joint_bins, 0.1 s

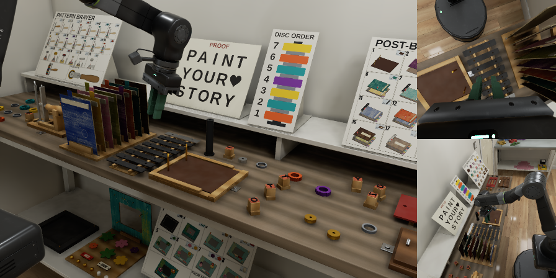R joints 13 39 74 12 75 5, 552 -131 148, -8 23 -97, 39 91 18, 20. Torso joints 458. Base. Camera -243 -716 462, 82 43 -37, 47 -88 2

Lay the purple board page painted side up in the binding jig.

132 131 123 141 136 140 46 128 128 128 128
